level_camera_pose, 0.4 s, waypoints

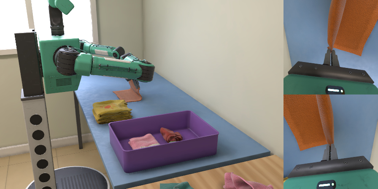R -39 642 1923, 30 95 11, 90 -32 30, 3. L -110 640 2122, 30 95 11, -89 32 -31, 4. Base. Camera 740, -1 34 94, 100 2 0
R490660731530595511590468530003 L472660781530595511411532469004 B500500500

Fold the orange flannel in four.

R480663728540591514586458529000 L462662778539591514414541470006
